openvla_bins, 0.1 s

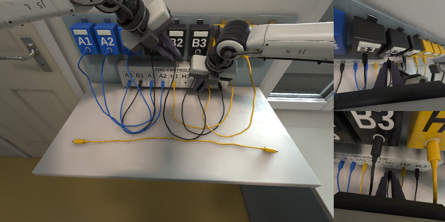R 122 -94 564, -8 22 97, 99 11 6, 12. L 24 -185 474, 53 14 84, 81 -38 -45, 12. Base. Camera 407, 0 -69 -73

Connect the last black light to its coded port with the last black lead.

128 126 130 128 127 129 0 128 126 129 128 128 128 0 128 128 128
